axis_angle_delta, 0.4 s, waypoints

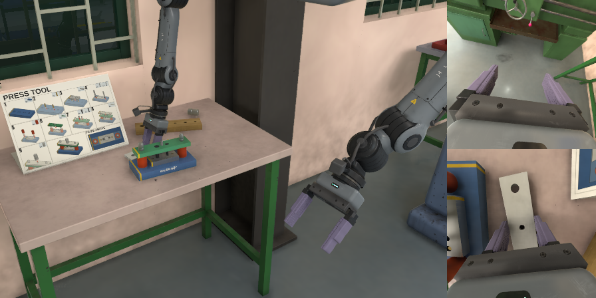R 258 -503 20, 34 -4 -94, -11 -99 0, 54. L 528 378 260, 73 -13 -67, -18 -98 0, 94. Base. Camera 1185 748 854, -64 -60 -48, -69 73 1

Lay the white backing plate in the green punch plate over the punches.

right position: 0.4 1.0 10.9; rotation: -0.02 0.02 -1.00 17.1; gripper: 4.0
left position: 0.0 0.0 0.0
base: 0.0 0.0 0.0
